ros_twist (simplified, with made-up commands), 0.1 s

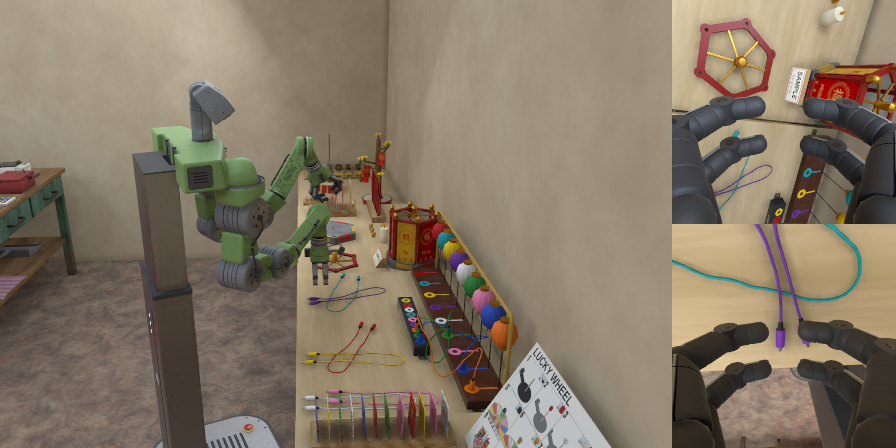R 429 74 72, 0 -4 -100, -37 -93 3, 21, tips 18 -19 131, 18 19 130, -18 19 131, -18 -19 131. L 596 358 298, 49 16 -86, 87 -11 48, 28, tips 18 22 131, 18 -22 131, -18 -22 131, -18 22 131. Base. Camera -333 -1738 1019, 39 85 -34, 91 -42 0

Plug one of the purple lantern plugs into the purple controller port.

right_twist: {linear: {x: -0.002, y: 0.009, z: -0.091}, angular: {x: 0.00, y: 0.00, z: 0.00}}
right_gripper: {position: 0.021}
right_thumb: {thumb_x: 0.000, thumb_y: 0.000, thumb_z: 0.000}
right_index: {index_x: 0.000, index_y: 0.000, index_z: 0.000}
right_middle: {middle_x: 0.000, middle_y: 0.000, middle_z: 0.000}
right_ring: {ring_x: 0.000, ring_y: 0.000, ring_z: 0.000}
left_twist: {linear: {x: 0.000, y: 0.000, z: 0.000}, angular: {x: 0.00, y: 0.00, z: 0.00}}
left_gripper: {position: 0.028}
left_thumb: {thumb_x: 0.000, thumb_y: 0.000, thumb_z: 0.000}
left_index: {index_x: 0.000, index_y: 0.000, index_z: 0.000}
left_middle: {middle_x: 0.000, middle_y: 0.000, middle_z: 0.000}
left_ring: {ring_x: 0.000, ring_y: 0.000, ring_z: 0.000}
cmd_vel: {linear: {x: 0.000, y: 0.000}, angular: {z: 0.00}}
